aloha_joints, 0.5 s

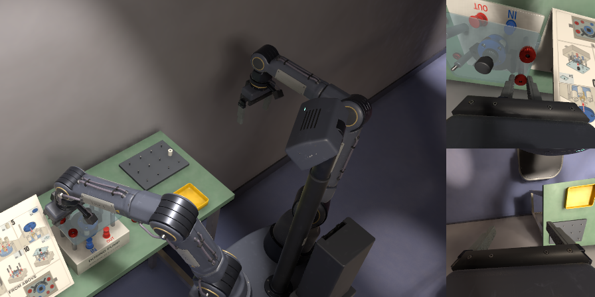R joints -27 6 -15 84 -18 95 11, 396 -243 256, 0 0 -100, 0 100 0, 110. L joints 22 10 0 88 -15 57 -12, 469 440 145, 31 4 -95, -13 99 0, 25. Torso joints 433. Base. Camera -464 889 1479, 46 -54 -71, -67 -73 12
[0.387, 0.173, -0.003, 1.539, -0.262, 0.999, -0.218, 0.23, -0.470, 0.099, -0.263, 1.466, -0.318, 1.652, 0.195, 1.00, 0.433, 0.000, 0.000, 0.000]

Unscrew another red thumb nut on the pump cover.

[0.153, 0.188, -0.175, 1.563, -0.446, 1.004, 0.445, 0.00, -0.470, 0.098, -0.262, 1.467, -0.319, 1.651, 0.195, 1.00, 0.433, 0.000, 0.000, 0.000]
